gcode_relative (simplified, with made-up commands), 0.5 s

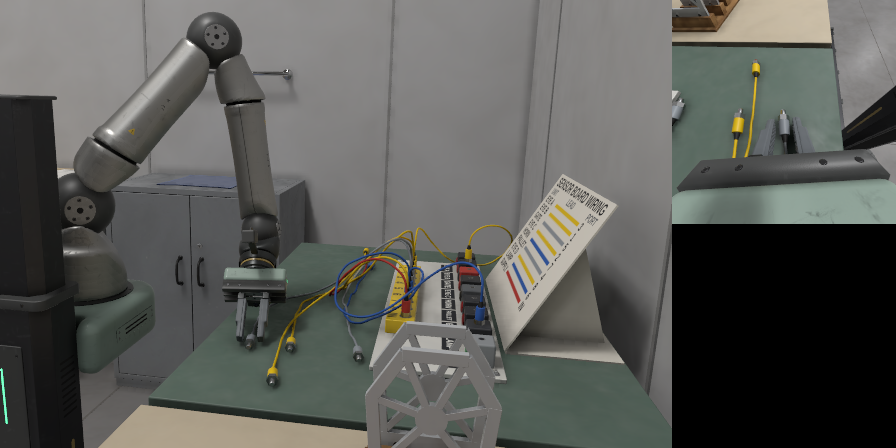R 12 -324 19, -75 -14 -64, -19 98 0, 24. Base. Camera -896 -620 413, 97 16 -21, 17 -98 3

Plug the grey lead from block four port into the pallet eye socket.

G91 G1 X0.5 Y-1.3 Z8.6 A0.2 B-0.7 C-0.8 S0.3
